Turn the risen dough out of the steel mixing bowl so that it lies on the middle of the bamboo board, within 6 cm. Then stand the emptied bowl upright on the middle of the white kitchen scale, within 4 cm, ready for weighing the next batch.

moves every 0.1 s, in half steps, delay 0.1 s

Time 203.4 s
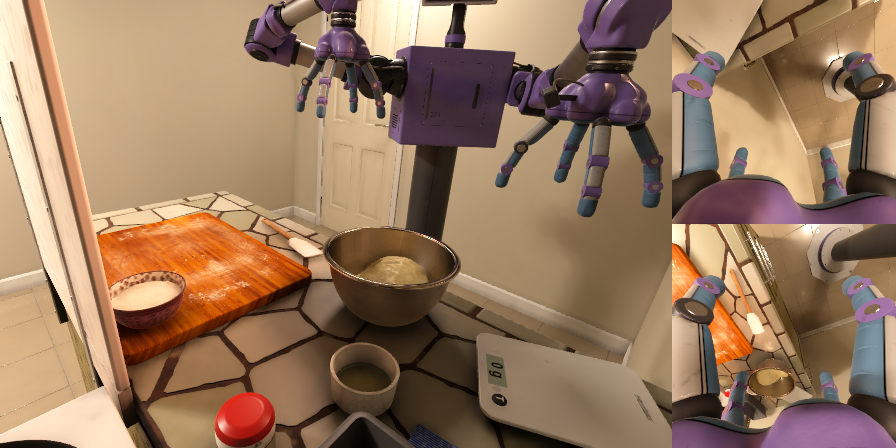C521 R505515482500600500593500463195t500390679i609500679m500609679r391500679 L606537394500600500407500537195t500610679i610500679m500390679r390500679

hold
R500500496501502498500
R501500487502504492500
R505502471502510481500
R508504451503514470500
R514506433505522460500
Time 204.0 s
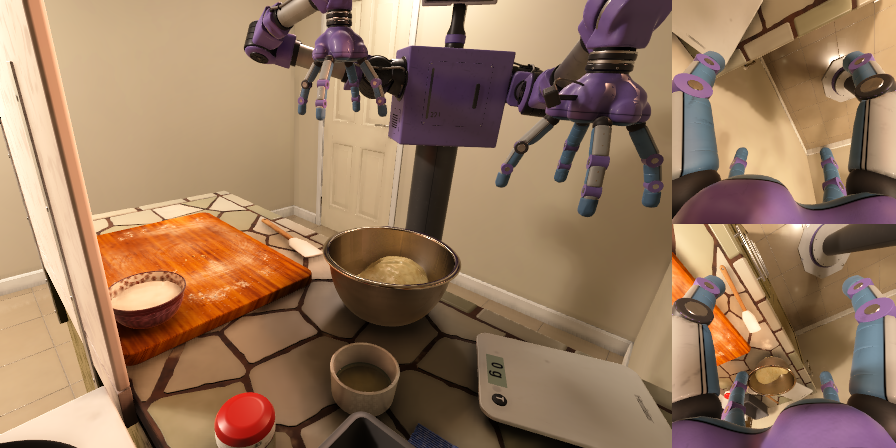C521 R506516478510600501590492458195t500390679i609500679m500609679r391500679 L606537394500600500407500537195t500610679i610500679m500390679r390500679

R520506419506528450500
R524508407506534441500
R524510401506536436500
R526510402506540436500
R526510402505542438500
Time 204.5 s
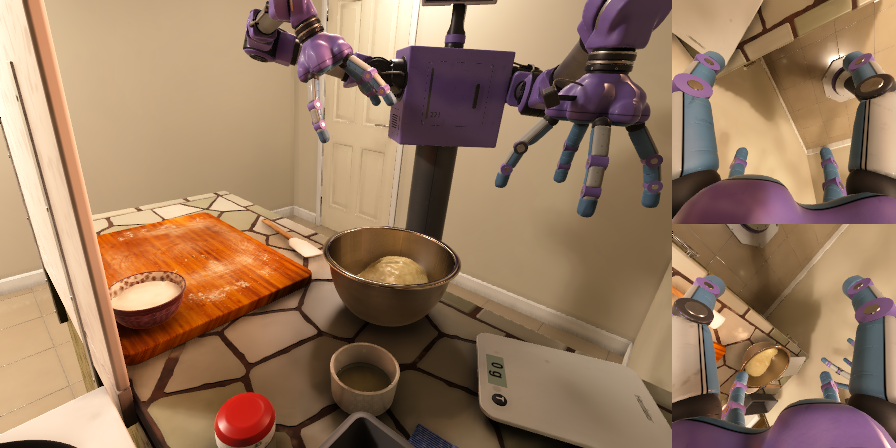C521 R514518453560580497557454432195t500390679i609500679m500610679r391500679 L606537394500600500407500537195t500610679i610500679m500390679r390500679

R523510403505542438500
R522508406506544439500
R515508412507546442500
R510506418508544446500
R506506421507544448500
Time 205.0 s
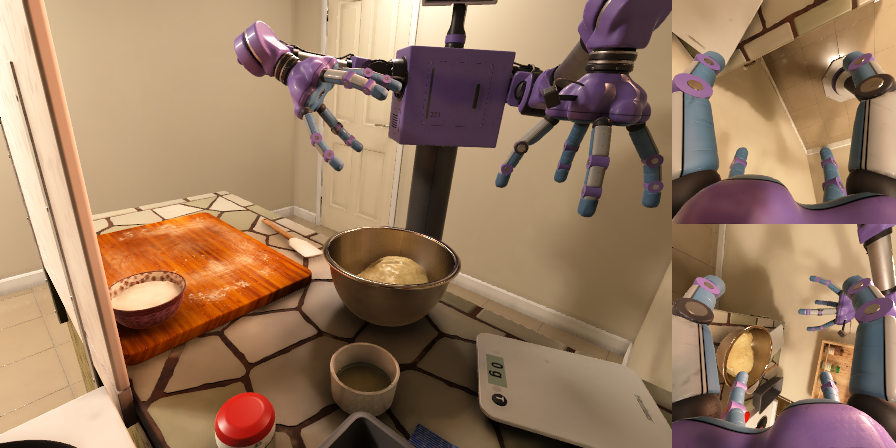C521 R519519432586544474504444417195t500390679i609500679m500610679r391500679 L606537394500600500407500537195t500610679i610500679m500390679r390500679

R503504422511546448500
R498504424514550447500
R494504429517550446500
R491506438518548453500
R490504456515538463500
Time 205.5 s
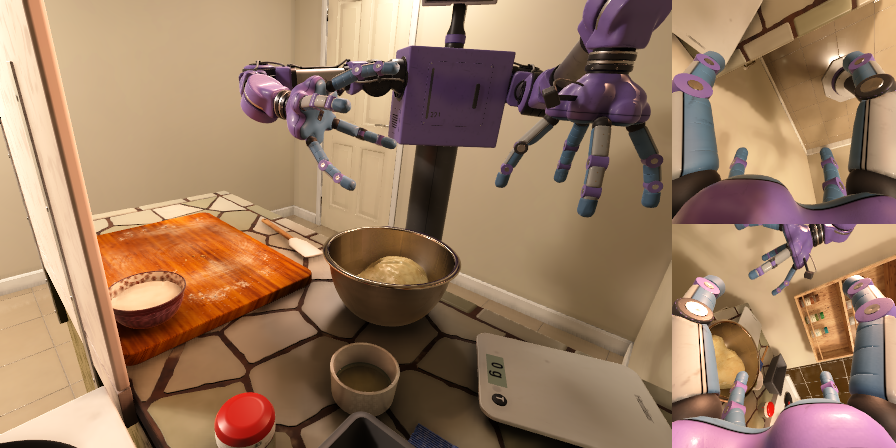C521 R518518412581509442447467422195t500390679i609500679m500610679r391500679 L606537394500600500407500537195t500610679i610500679m500390679r390500679

R492504470513530473500
R494502475513526477500
R494502475515526476500
R492502474521532470500
R489504471528538464500
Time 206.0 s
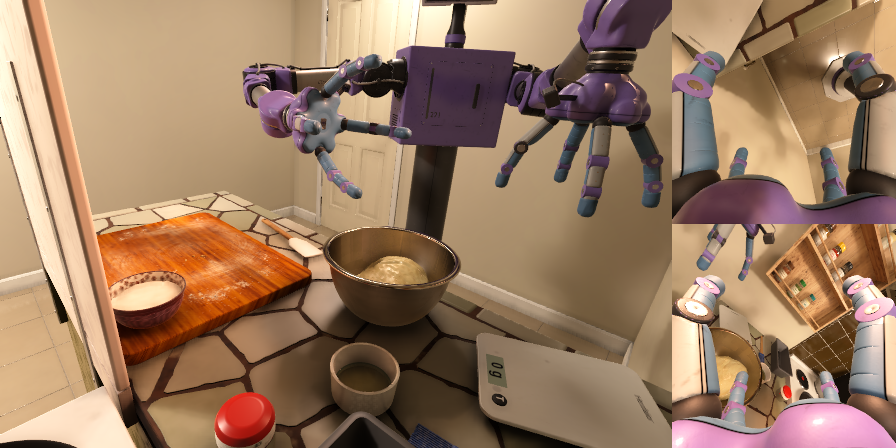C521 R515519403564501423423495436195t500390679i609500679m500610679r391500679 L606537394500600500407500537195t500610679i610500679m500390679r390500679

R489508473535538463500
R489510477541534464500
R488516483543530465500
R491522487546522468500
R491528491548516472500
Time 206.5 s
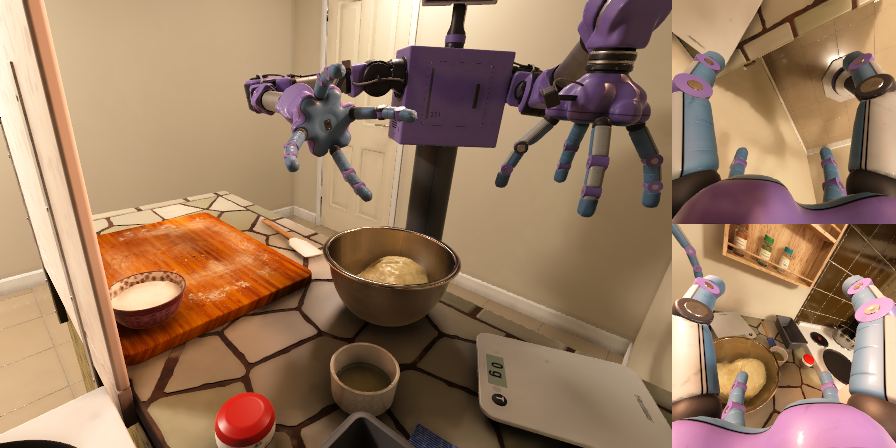C521 R510522397539513409413539468195t500390679i609500679m500610679r391500679 L606537394500600500407500537195t500610679i610500679m500390679r390500679

R489538495554512470500
R485546499556506471500
R478556505556502471500
R473568510558496470500
R471578515559490468500
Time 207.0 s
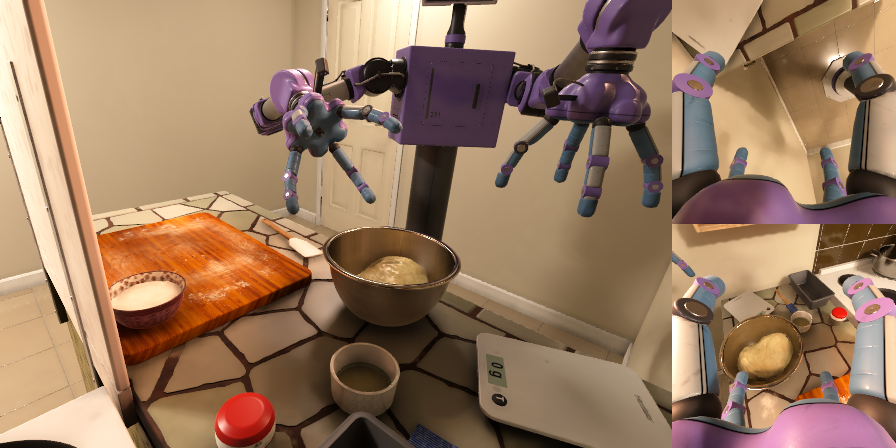C521 R506536397541545421427568501195t500390679i610500679m500610679r390500679 L606537394500600500407500537195t500610679i610500679m500390679r390500679

R470582521556486465500
R473580525549484466500
R477568525539486469500
R484554521527490475500
R488536516517494483500
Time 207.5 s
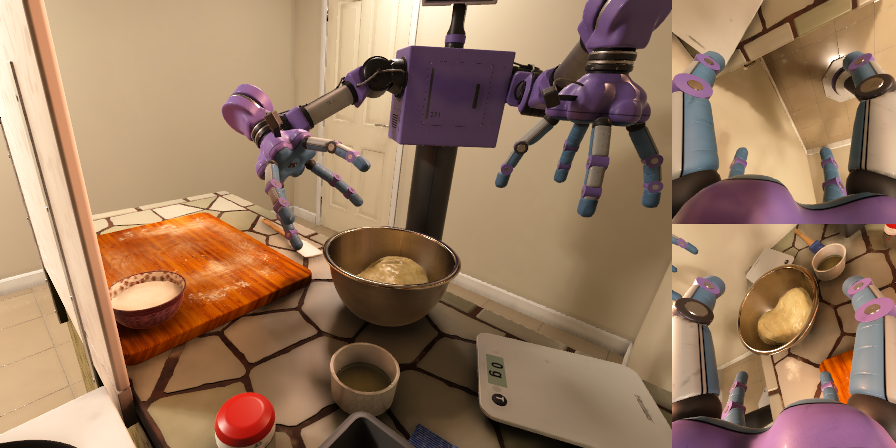C521 R500555404566557451449582526195t500390679i610500679m500610679r390500679 L606537394500600500407500537195t500610679i610500679m500390679r390500679

R491520509511496492500
hold
R498504499
hold
hold
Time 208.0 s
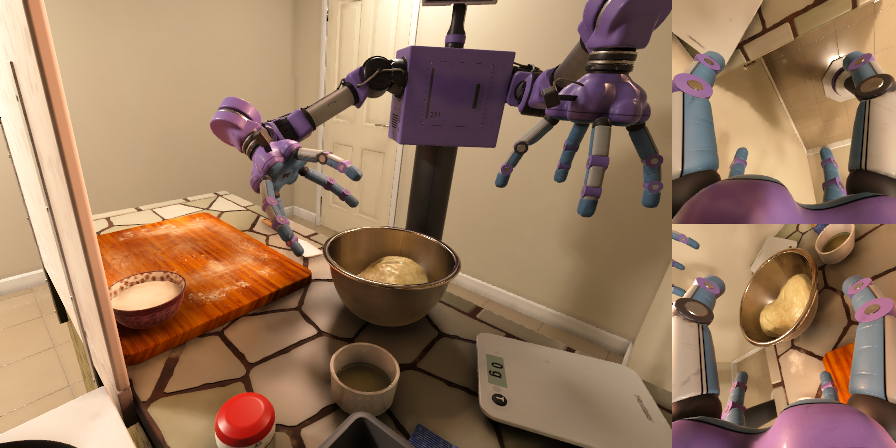C521 R499559405571556456453583530195t500390679i610500679m500610679r390500679 L606537394500600500407500537195t500610679i610500679m500390679r390500679

hold
Rt500504500i505500498m500498499r495500498
Rt500509503m500488504
Rt500531508m500480505
Rt500531507m500480505
Rt500531505m500484503
Rt500531501m500489501
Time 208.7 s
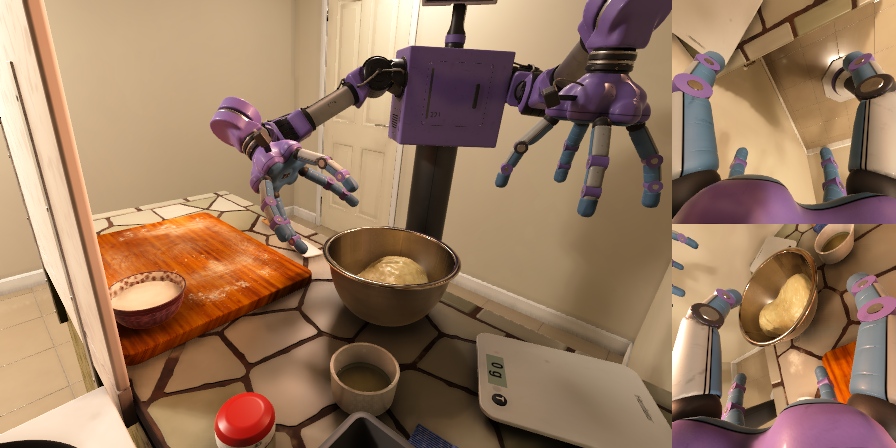C521 R499559405570556456453583530155t500417686i614500677m500592683r386500677 L606537394500600500407500537195t500610679i610500679m500390679r390500679

Rt500531499m500491500
Rt500531496m500493499
Rt500528494m500494499
Rt500524495m500494499
Rt500520495m500494499
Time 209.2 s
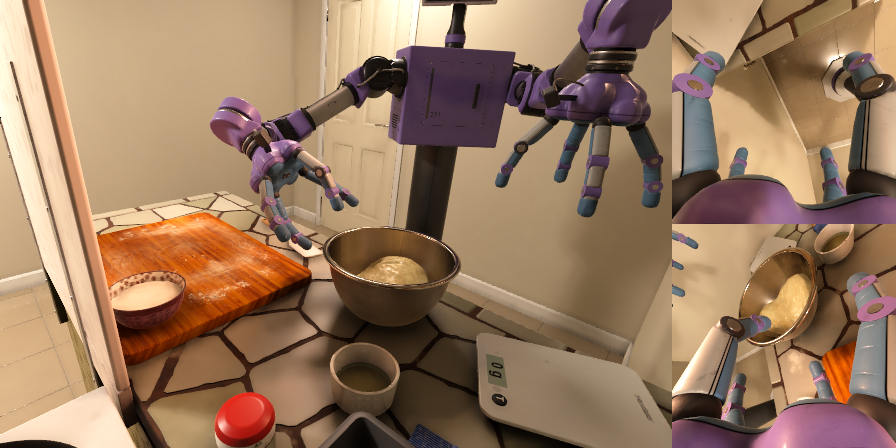C521 R499559405570556456453583530092t500465684i614500677m500577684r386500677 L606537394500600500407500537195t500610679i610500679m500390679r390500679

Rm500494499
R502500501m500494498
R505504498m500495498
R511510494m500495498
R523518484m500495498
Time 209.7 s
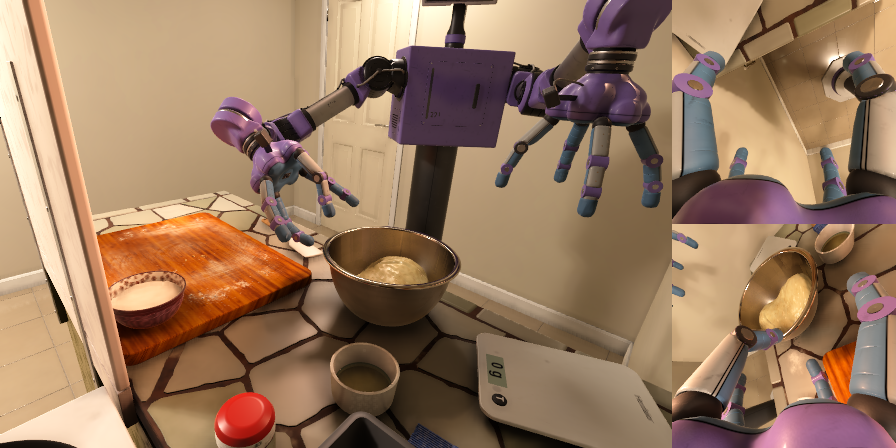C521 R499559405570556456453583530063t500485679i614500677m500568681r386500677 L606537394500600500407500537195t500610679i610500679m500390679r390500679

R533526478m500496498
R544534472
R548538472
R546536473
R539532474
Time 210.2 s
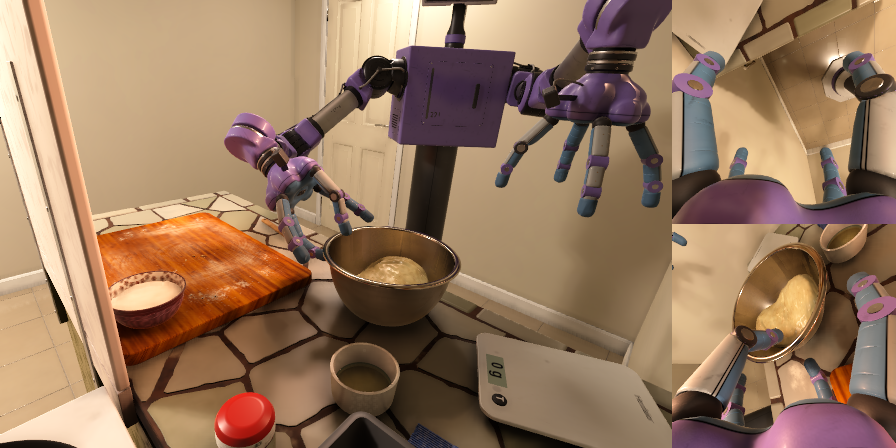C521 R508567400571556456453583530058t500485679i614500677m500562679r386500677 L606537394500600500407500537195t500610679i610500679m500390679r390500679

R532524480
R524516487
R514512493
R507506494m500499500
Rm500497500
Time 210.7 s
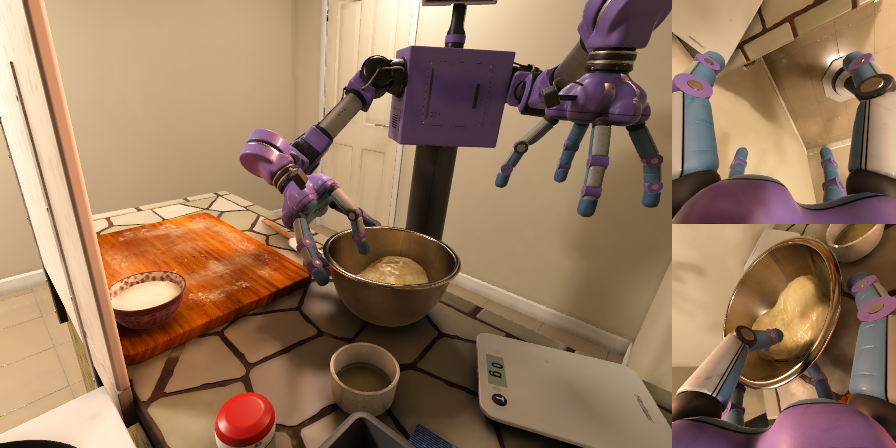C521 R516573395570556456453583530059t500485679i614500677m500564679r386500677 L606537394500600500407500537195t500610679i610500679m500390679r390500679

Rm500495500
Rm501494501 L500500500
Rm501492501
Rt500514494i495500501m501497500r505500501
Rt500528480i485500505m500500499r515500505
Rt500530474i481500506m500502499r519500506
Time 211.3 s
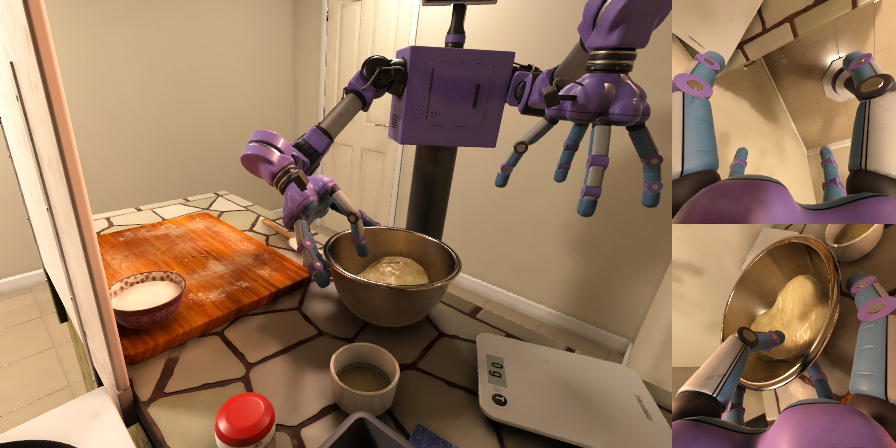C521 R516574395570557456452582530050t500493676i611500678m500563680r389500678 L606537394500600500407500537195t500610679i610500679m500390679r390500679

Rt500527471i480500505m500498499r520500505
R503500499t500521472i480500504m499495499r520500504
Rt500517476i482500502m499493499r518500502 L500500500
Rt500517473i480499503m499490500r520499503
Rt500516466m499487500
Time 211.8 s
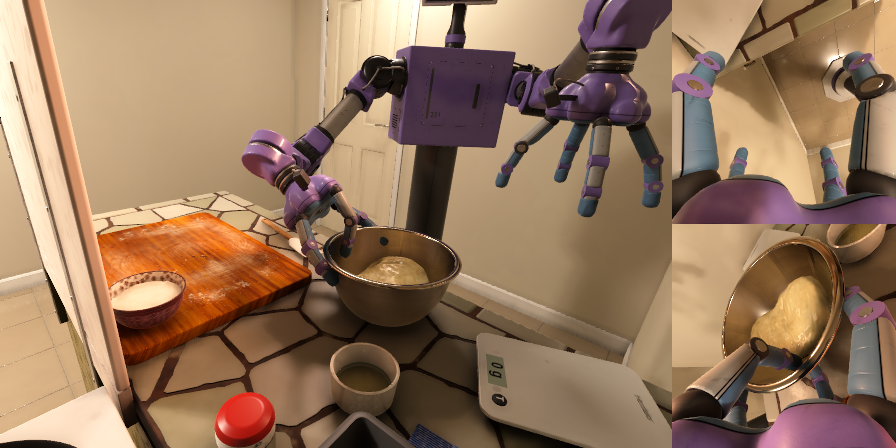C521 R516573394570556456452583530024t500522651i595502683m500566678r406501683 L606537394500600500407500537195t500610679i610500679m500390679r390500679

Rt500516467i481497503r519498503
Rt500516469
Rr520497503
Rm499486500
hold
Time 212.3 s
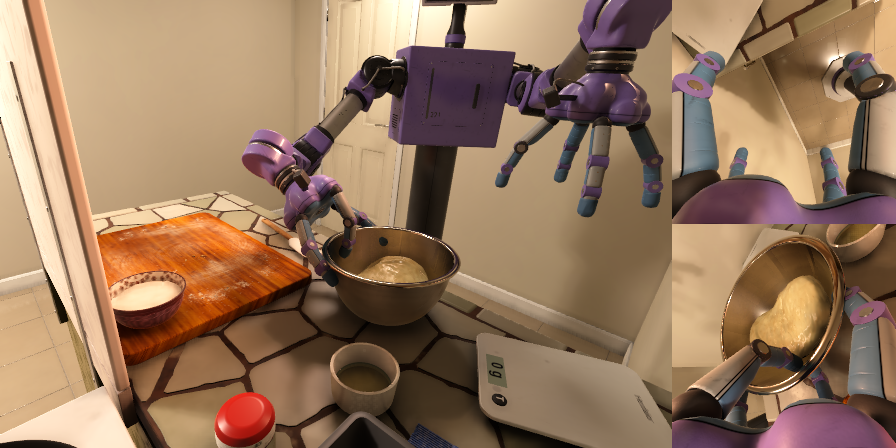C521 R516573394570557456452582530023t500523650i595502683m500566679r405502683 L606537394500600500407500537195t500610679i610500679m500390679r390500679

hold
R500492500
R500484500
R500466500
R500446500
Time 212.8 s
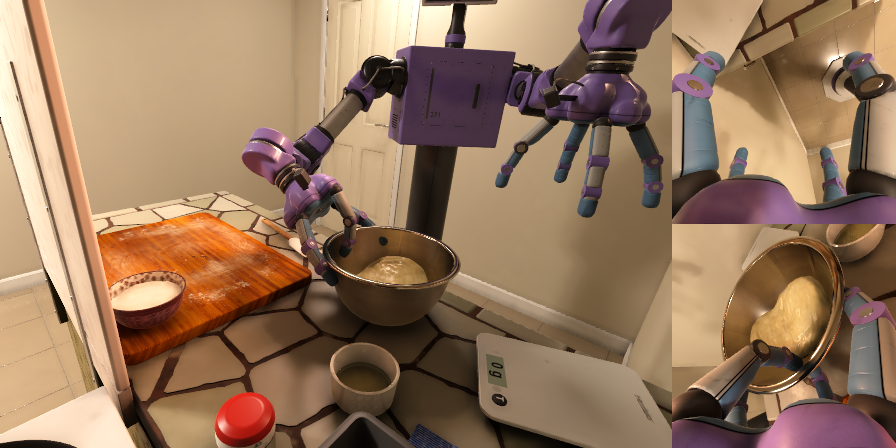C521 R516573395569558457451582531024t500523650i594503683m500567679r405503683 L606537394500600500407500537195t500610679i610500679m500390679r390500679

R500430500m500491499
R499424502i481494503m500486499r520495503
R499426502m500482498
R500438500i481492503m500483499r520493503
R500458500
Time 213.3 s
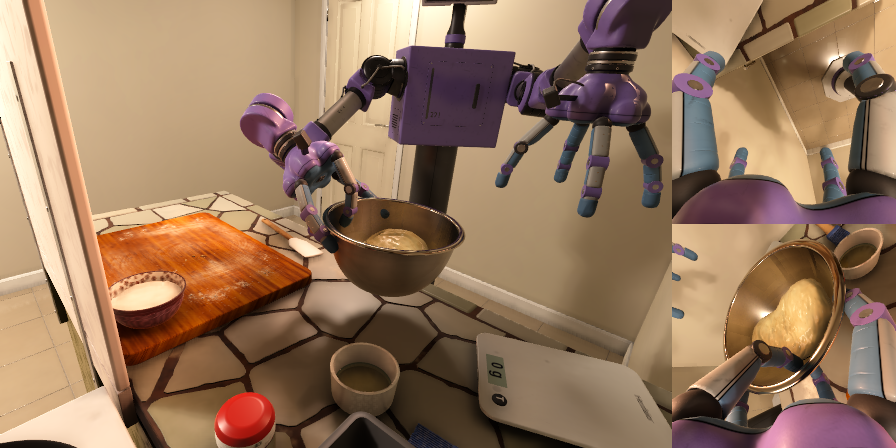C521 R516556395569558457451581531026t500524649i594505683m500569678r405504683 L606537394500600500407500537195t500610679i610500679m500390679r390500679

R500472500m501483499
hold
R500490500496500494500
hold
hold
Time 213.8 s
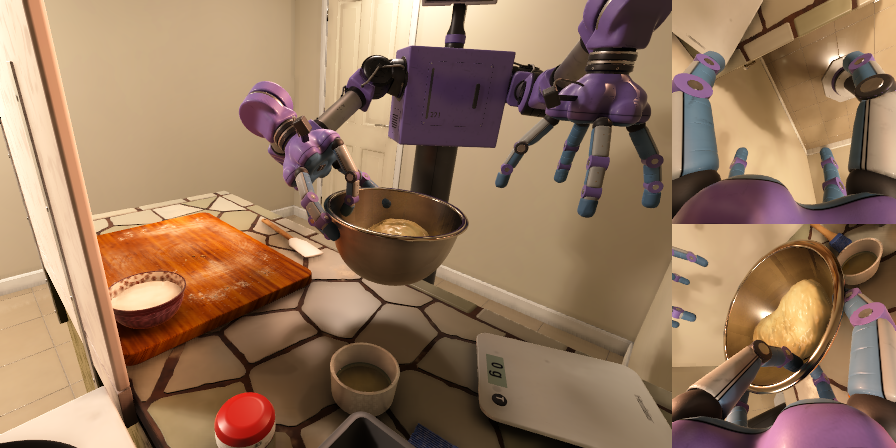C521 R516552394570557457452582531026t500523650i594504683m500569678r405504683 L606537394500600500407500537195t500610679i610500679m500390679r390500679

R499494502495500496500
hold
R495494502
R488494503
R474492508498500499500
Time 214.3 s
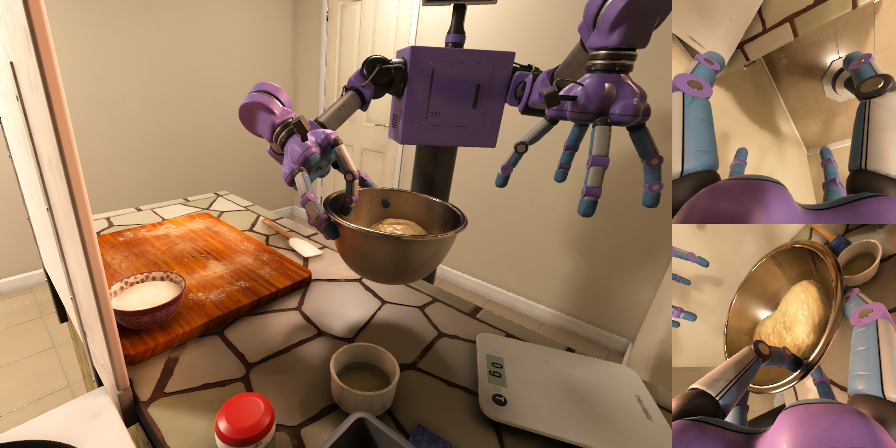C521 R515552395570557456452582530026t500523650i594504683m500569678r405505683 L606537394500600500407500537195t500610679i610500679m500390679r390500679

R458488514501500503500
R438484519502502505500
R418482524503502508500
R405482528506502511500
R395480530507504512500
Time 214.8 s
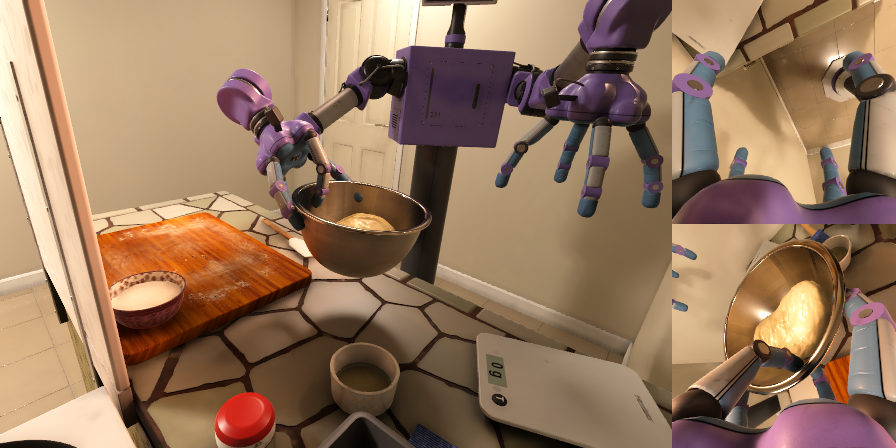C521 R500550399564564458446577534026t500523650i594504683m500569678r405505683 L606537394500600500407500537195t500610679i610500679m500390679r390500679

R390480532507504514500
R390478532507504514500
R390478532508504515500
R391480535508504515500
R391482539508504517500
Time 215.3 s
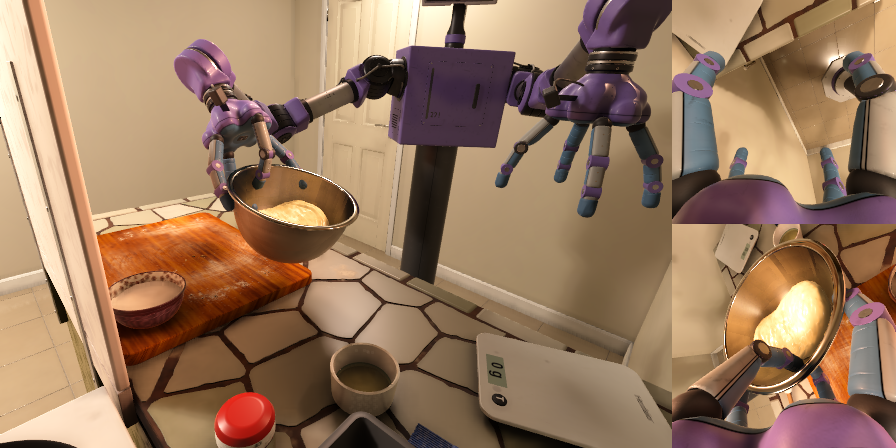C521 R470547408552576462436564542025t500524649i594504683m500569678r405505683 L606537394500600500407500537195t500610679i610500679m500390679r390500679

R394480543508506517500
R395480546509506518500
R396482548511508519500
R395482550511508519500
R397482551511508519500
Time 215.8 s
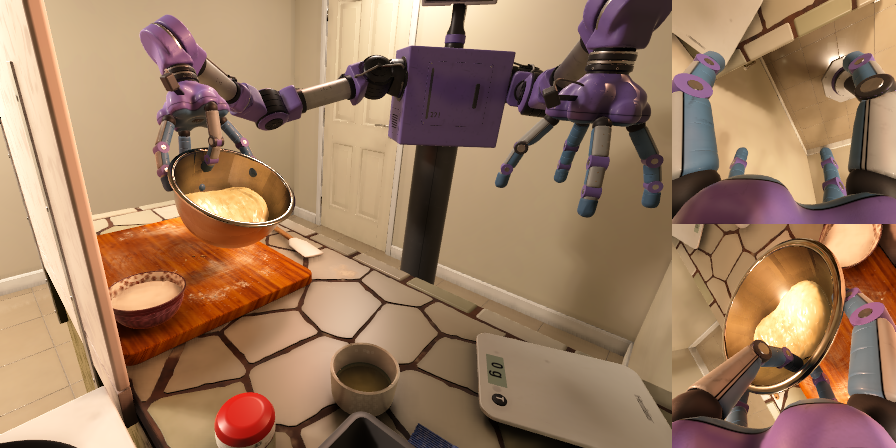C521 R442544420536588468429548552025t500524650i594504683m500568678r405504683 L606537394500600500407500537195t500610679i610500679m500390679r390500679

R397482551511508519500
R397484551513508519500
R395484550513508519500
R396486548513508519500
R398486547513508519500
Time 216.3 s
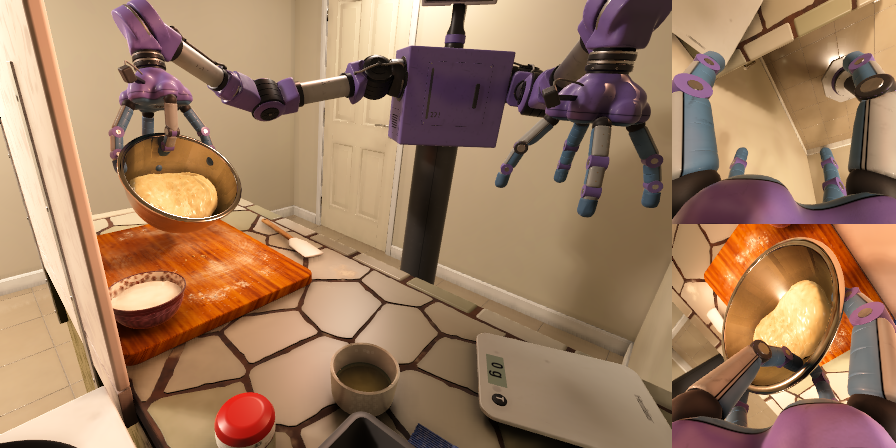C521 R413542433518595477427529562025t500523650i594503683m500568678r405504683 L606537394500600500407500537195t500610679i610500679m500390679r390500679

R402486545513508519500m500493501
R408486541515506520500m499488500
R417488536515506520500m499486500
R433486526518504522500m499484499
R450484516521500525500m499483498r520495503
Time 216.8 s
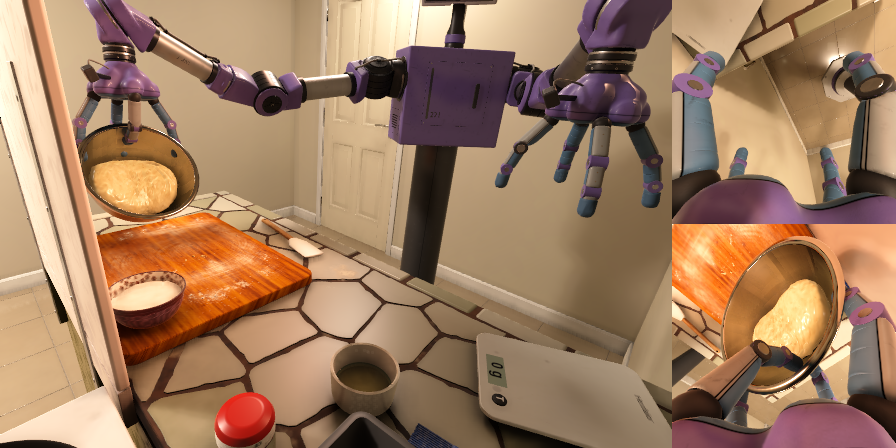C521 R388540445503599489428510568024t500523650i594502683m500567679r405503683 L606537394500600500407500537195t500610679i610500679m500390679r390500679

R471482502526498530500m499481497
R486480491529496533500
R502480481532492535500
R511480476536492537500
R518480475535492538500
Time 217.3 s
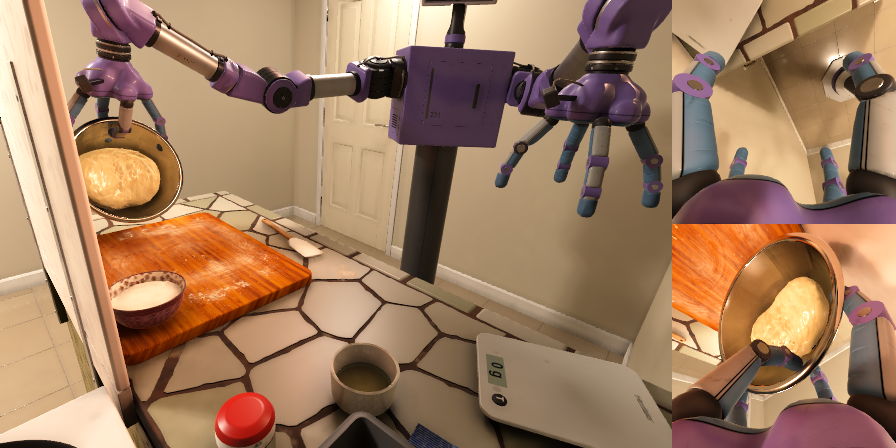C521 R382538445478597512427475563022t500522651i594500683m500563679r405501683 L606537394500600500407500537195t500610679i610500679m500390679r390500679

R523480473534492540500
R529484472534492540500
R538486467532494539500m501505500
R547486465529494538500m502510501r519496503
R556488465526496539500m503514501
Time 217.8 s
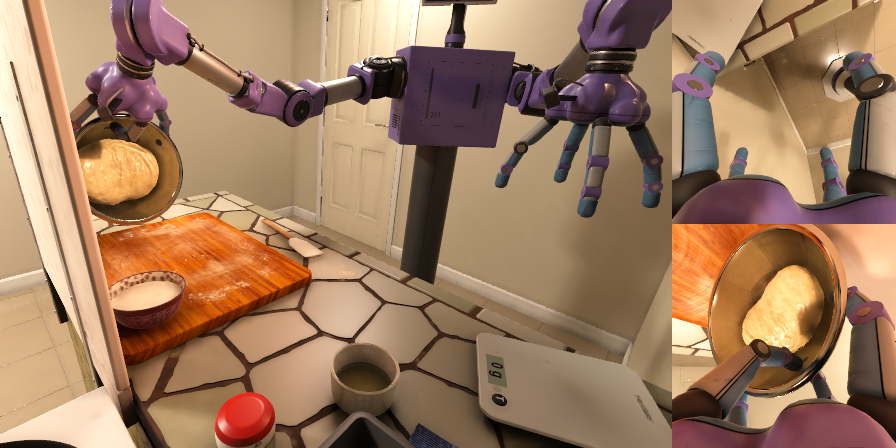C521 R388535438448578535438437547018t500522650i593501683m500560678r406502683 L606537394500600500407500537195t500610679i610500679m500390679r390500679

R562492463524496538500i483495503m501507501
R565496460522496537500m499498500r519495503
R564498462521496534500m499494500
R561504464520498532500
R549508470516498527500
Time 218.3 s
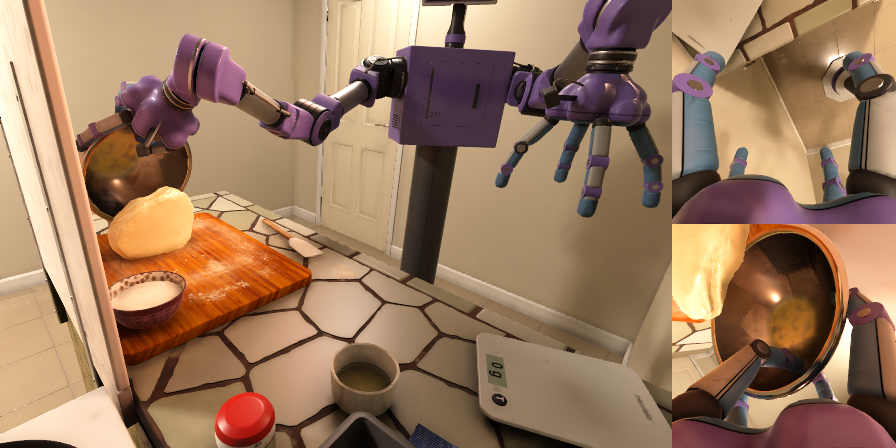C521 R403533428426550545460413530021t500524648i594503683m501565680r406504683 L606537394500600500407500537195t500610679i610500679m500390679r390500679

R537512478513498524500
R526508486509498518500
R518506491507498510500
R509500495504498506500
R504498497503500504500
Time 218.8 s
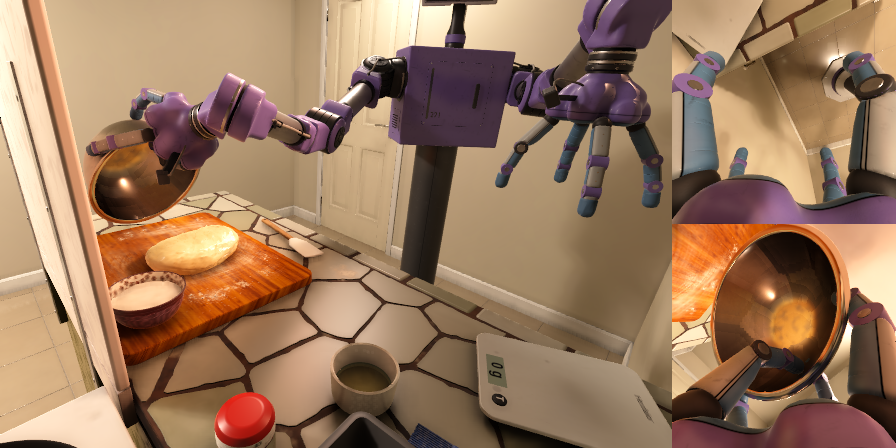C521 R410534424419534548473406522020t500525647i594503683m501564680r406505683 L606537394500600500407500537195t500610679i610500679m500390679r390500679

R501498498503500504500
R500500500503500504500
hold
hold
R500492500500500500500
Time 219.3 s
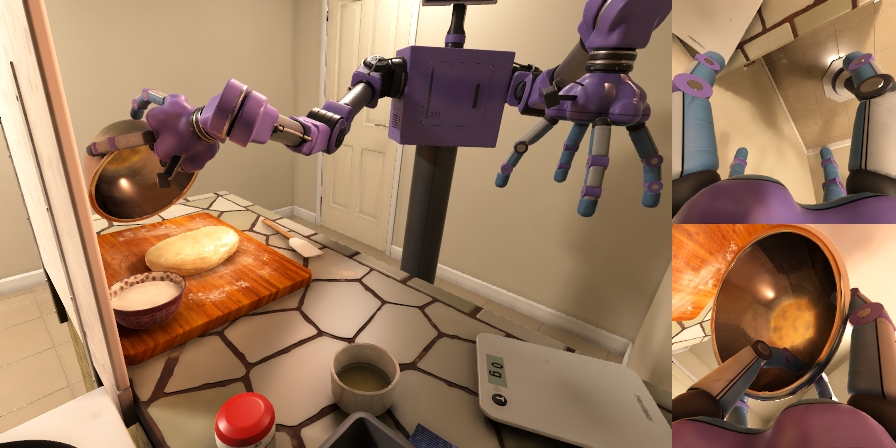C521 R410534424418531548475405520020t500525647i594503683m501564680r406505683 L606537394500600500407500537195t500610679i610500679m500390679r390500679

R500484500499500497500
R504476497494498493500
R512472493492496489500
R528466482486492482500
R545466470482488478500m499497499
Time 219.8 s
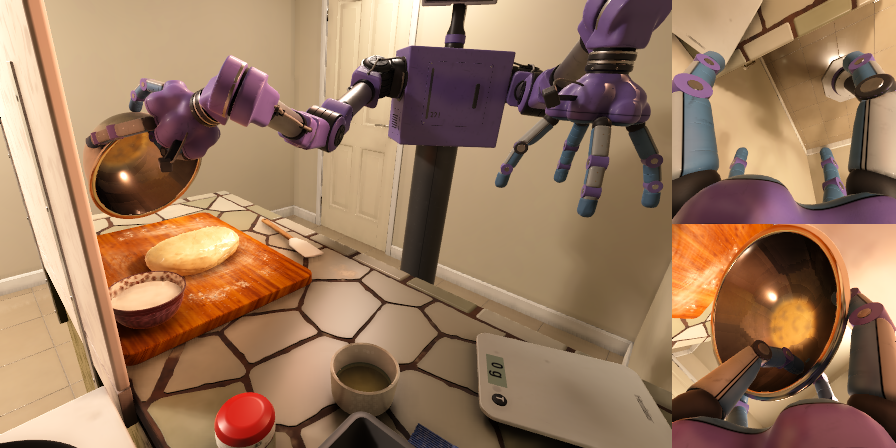C521 R412530422420539545468408524020t500524647i594503683m501564680r406505683 L606537394500600500407500537195t500610679i610500679m500390679r390500679

R562470458478486476500m499495498
R575478449475484473500m498493498
R584484442474482470500m499492498
R588488440474482470500
R590492436473482468500m499492499
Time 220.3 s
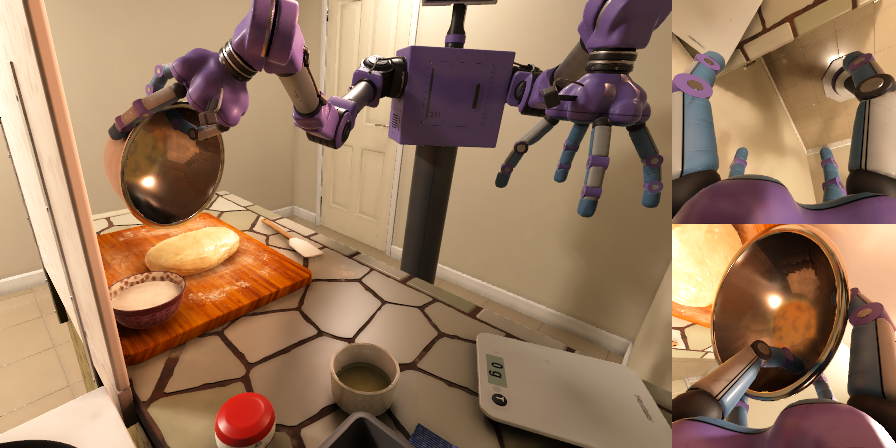C521 R431525409428566521443426535019t500524647i594503683m500562678r406504683 L606537394500600500407500537195t500610679i610500679m500390679r390500679

R589494433474482466500
R588494431477484465500
R588498431477484465500
R587502432478486463500
R588506435479490464500
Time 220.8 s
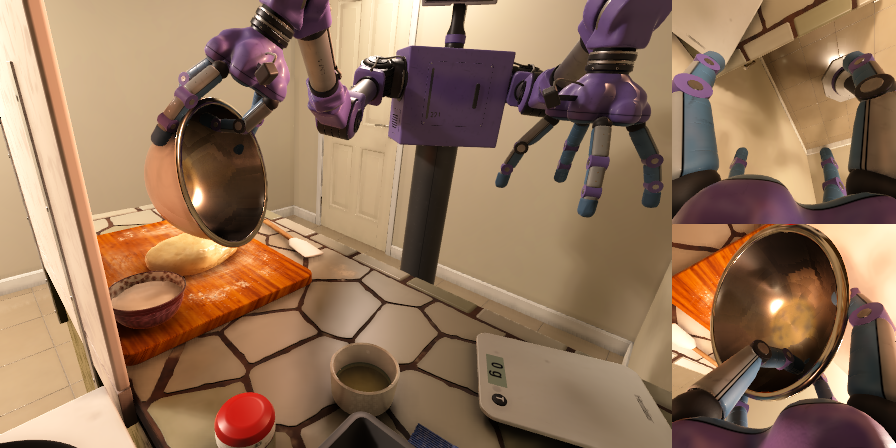C521 R455525390450587494419456538018t500524647i594503683m499562678r406504683 L606537394500600500407500537195t500610679i610500679m500390679r390500679

R590510440484494464500
R595516447488496464500
R596522455490500464500
R600526461490504464500
R602530466493504464500
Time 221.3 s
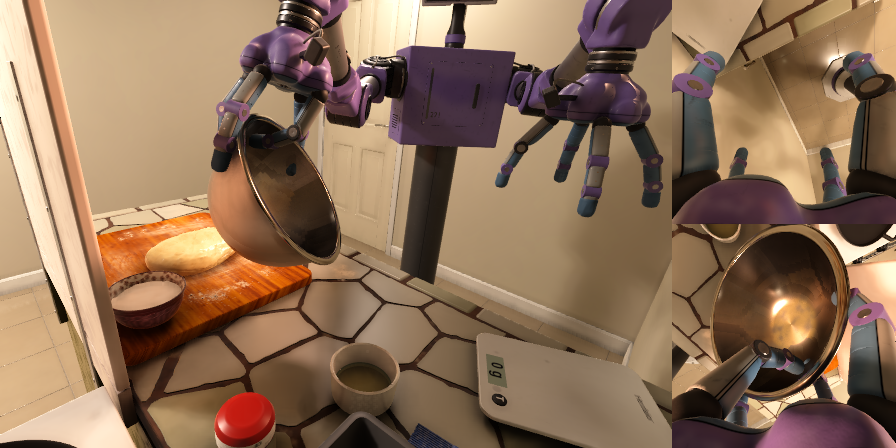C521 R481529375480596482409488539018t500525647i594503683m499562678r406505683 L606537394500600500407500537195t500610679i610500679m500390679r390500679

R602532471495506464500
R602534471494506466500
R604536471492506465500m501500501
R601536472492506465500
R601536472492506465500m502499502
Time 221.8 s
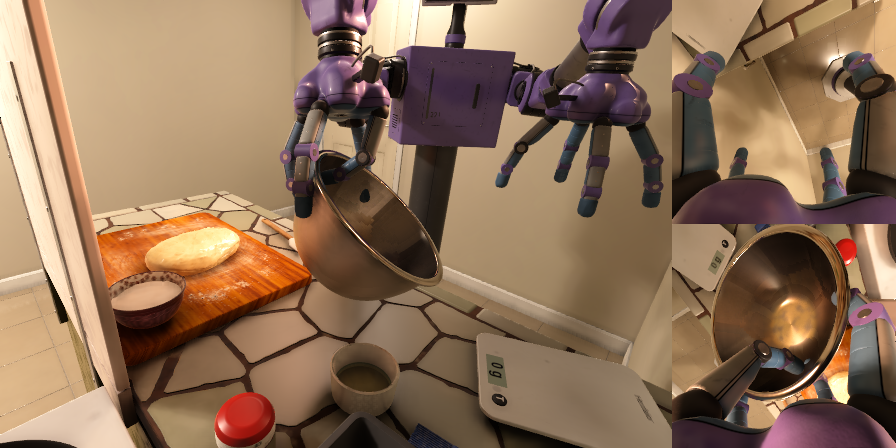C521 R509538367509597477412519544019t500525647i594504683m500564679r406505683 L606537394500600500407500537195t500610679i610500679m500390679r390500679

R603538473492504465500i482491503m502496501
R603540473492504465500m502493501r519490503
R603538473491506467500m501490499
R600540474491506467500
R602540475491506467500
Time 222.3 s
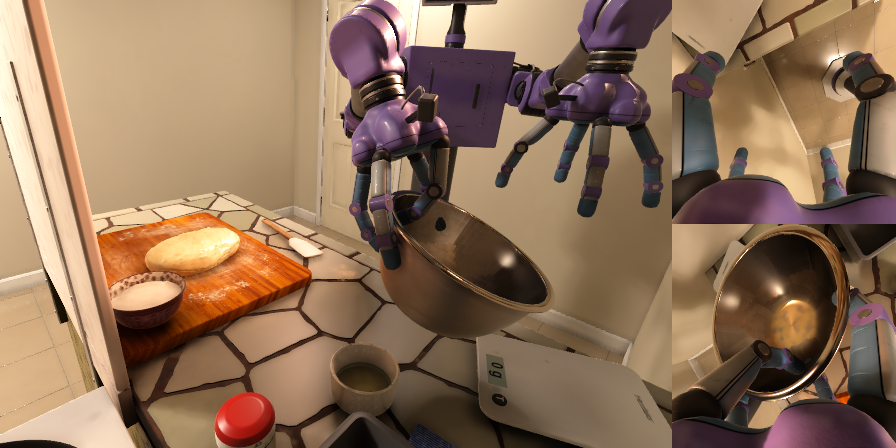C521 R538548360535589470424546546020t500525646i594504683m501565680r406505683 L606537394500600500407500537195t500610679i610500679m500390679r390500679

R600540476491506467500
R597538477490506469500
R585536478490506473500
R570530482490504478500
R555522486493504481500
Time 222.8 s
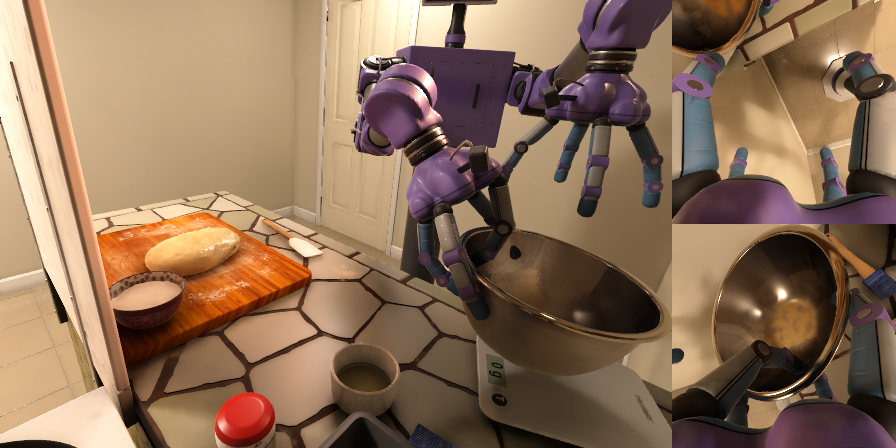C521 R563558353555575462440566545020t500525646i594504683m501564680r406505683 L606537394500600500407500537195t500610679i610500679m500390679r390500679

R537516491495502487500
R522510495497502492500
R508504497
R503500499
R500498500497500496500
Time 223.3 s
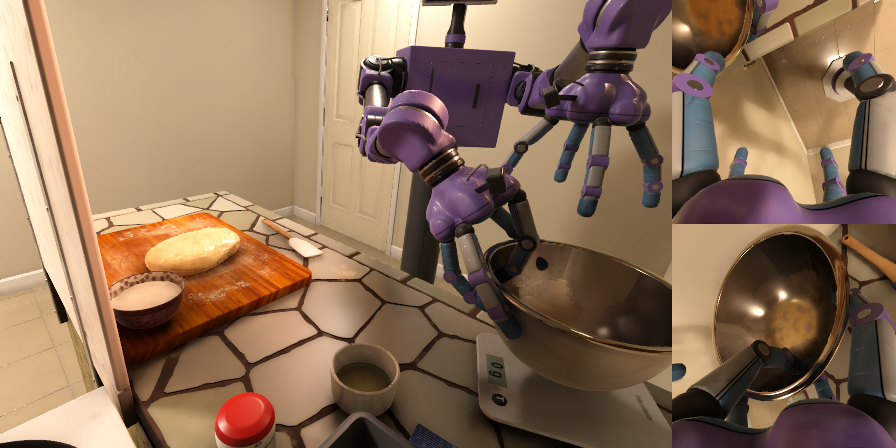C521 R571561351559570460446572545020t500525646i594504683m501565680r406505683 L606537394500600500407500537195t500610679i610500679m500390679r390500679

hold
hold
R502502496498500499500
R505508494
R507516490496500498500
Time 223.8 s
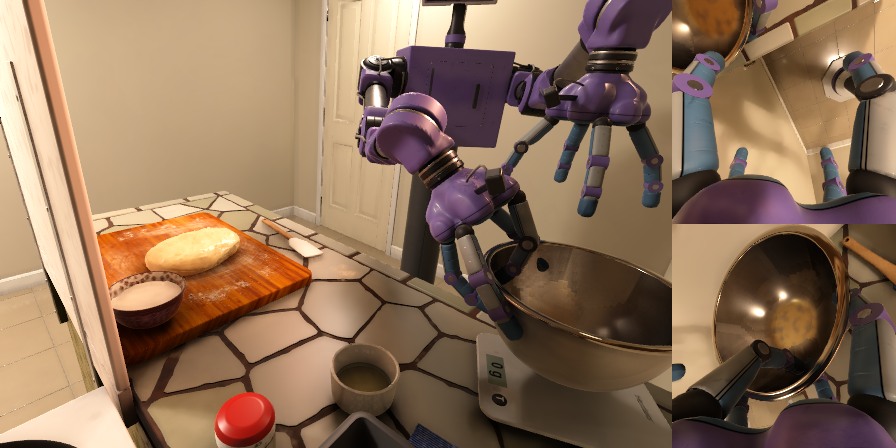C521 R571561351560569459447573544020t500525646i594504683m501565680r406505683 L606537394500600500407500537195t500610679i610500679m500390679r390500679

R510524487494500499500
R511528485
R510526487496500500500
R506520492
R502518496
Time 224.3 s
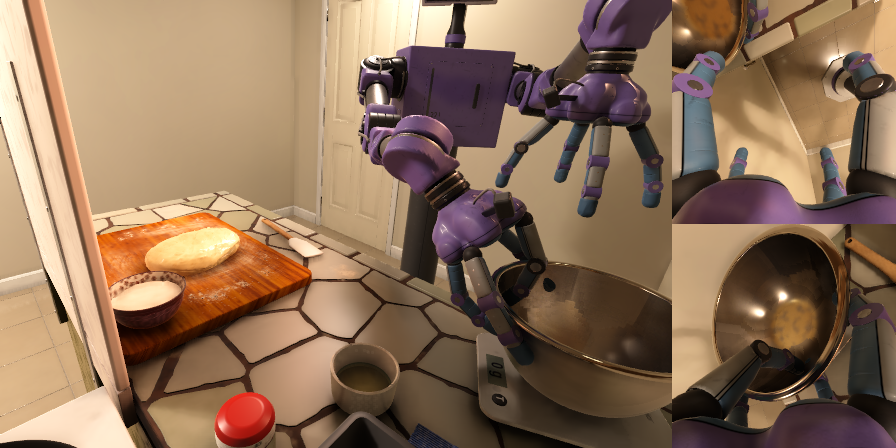C521 R574568348560567457447574541020t500525646i594504683m501565680r406505683 L606537394500600500407500537195t500610679i610500679m500390679r390500679

R499510497
R500506500
hold
hold
hold
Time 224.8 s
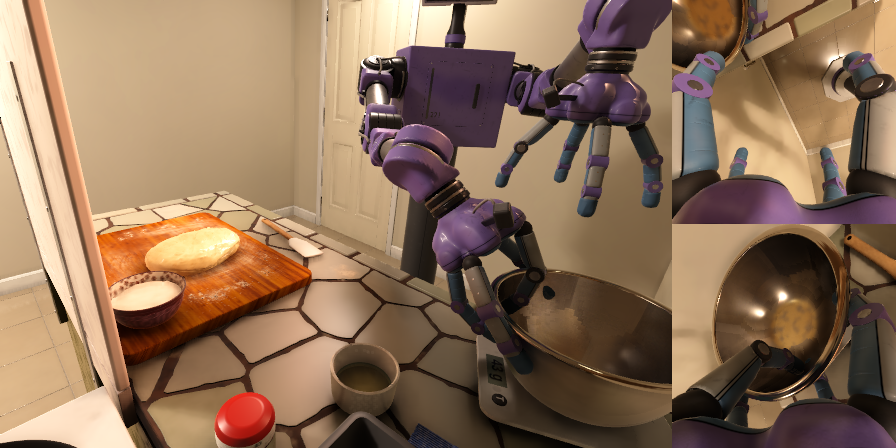C521 R574570347560567457447574541020t500525646i594504683m501565680r406505683 L606537394500600500407500537195t500610679i610500679m500390679r390500679

Rt500481523i504500500m500512500r496500500
Rt500472528i502500501m500518500r498500501
Rt500475524m500519500
Rt500481512i503501501m500504500r498501501
Rt500483508i505501500m500494500r496500500
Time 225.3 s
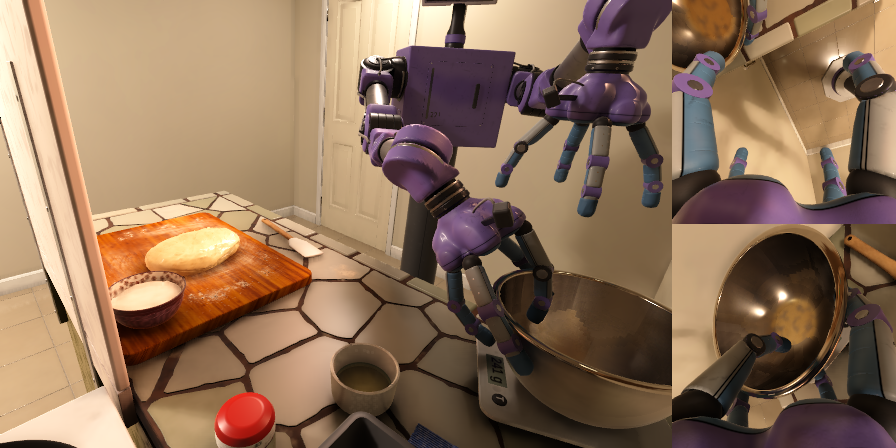C521 R574570347560567457447574541062t500500672i597504684m501581680r403506683 L606537394500600500407500537195t500610679i610500679m500390679r390500679

Rt500483507i508501498m500491500r493500499
Rt500482506i515500495r489499497
Rt500486506i512499496r487499496
Rt500494502i505498497r492498496
Rt500502498i507497496m500501499r494497496
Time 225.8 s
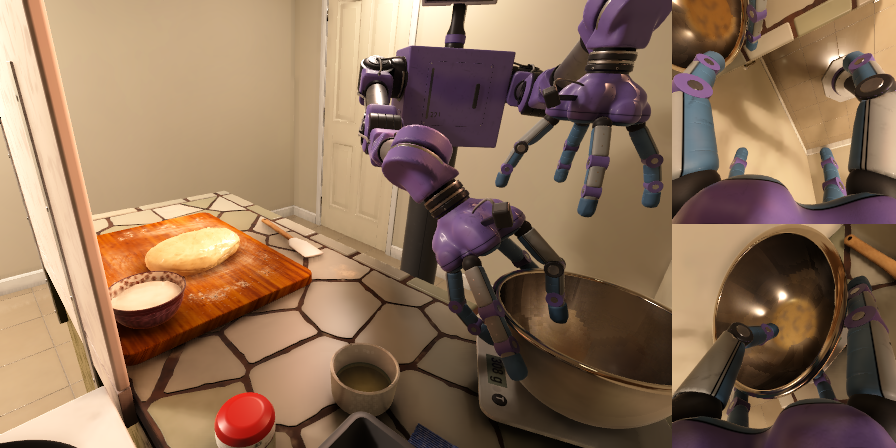C521 R574570347560567457447574541080t500474684i614504679m501573680r388505680 L606537394500600500407500537195t500610679i610500679m500390679r390500679

Rt500505496i507497496r494496496
Rt500504497i504497497m499502499r499497498
Ri501498498r502498500
R496496503t500502499i499499499
R490490507i496500501
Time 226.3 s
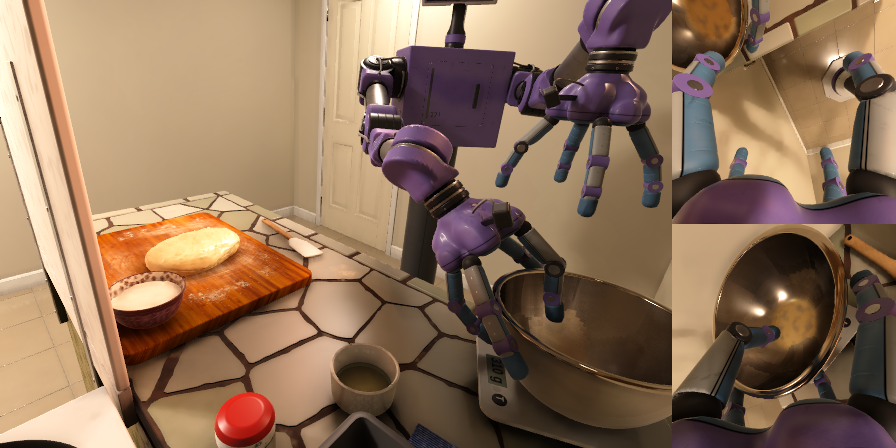C521 R574570347560567457447574541076t500479680i617500676m500574679r386501677 L606537394500600500407500537195t500610679i610500679m500390679r390500679

R478478514
R470466521i496500501
R463456527
R457446531
R453440533
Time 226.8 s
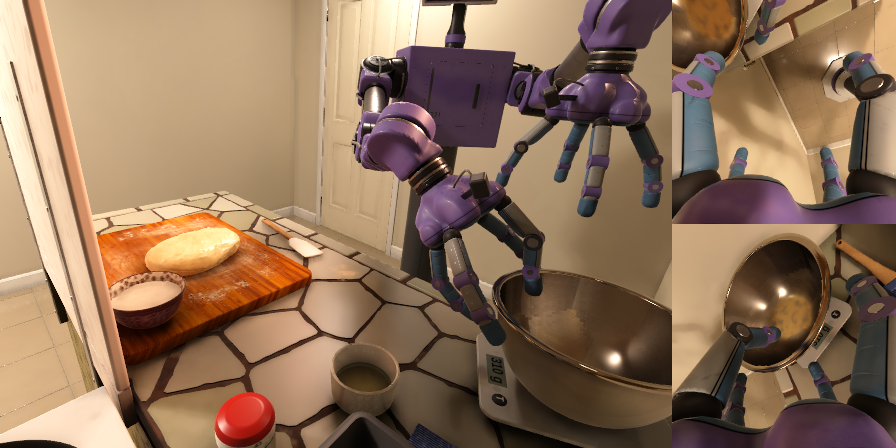C521 R566562352560567456447574541075t500480679i612500677m500575679r387500677 L606537394500600500407500537195t500610679i610500679m500390679r390500679

R453438533
R460442528
R467452522
R478466514
R485480508
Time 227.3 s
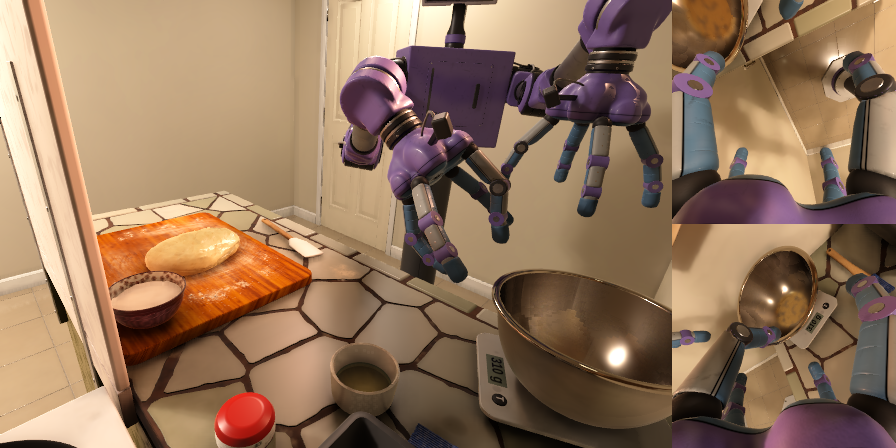C521 R556547360560567456447574541075t500480679i613500677m500575679r387500677 L606537394500600500407500537195t500610679i610500679m500390679r390500679

R494492504
hold
hold
hold
hold
